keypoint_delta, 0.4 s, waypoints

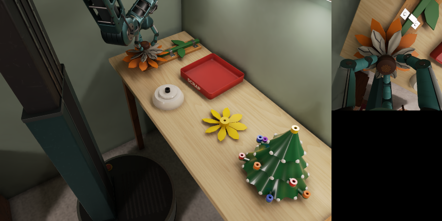R -137 687 1064, 0 100 0, 58 0 -82, 52, tips 0 -34 152, 30 17 152, -30 17 152. Base. Camera 805, -4 73 68, 100 6 0

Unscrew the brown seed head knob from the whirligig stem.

R500500500535500508463501495t500505500i494497499m504498500 B500500500
